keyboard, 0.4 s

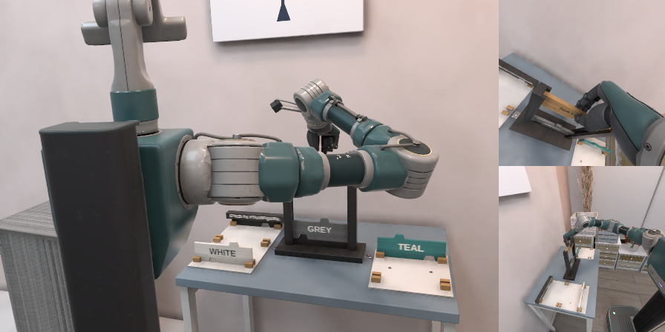R 173 299 1201, -1 100 4, 40 -3 92, 2, tips 14 37 125, 23 54 126, 5 55 125, -10 43 56, -22 41 51. Base. Camera 1371, -1 24 97, 100 6 0

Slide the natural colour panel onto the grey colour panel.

> f74 w1 x2
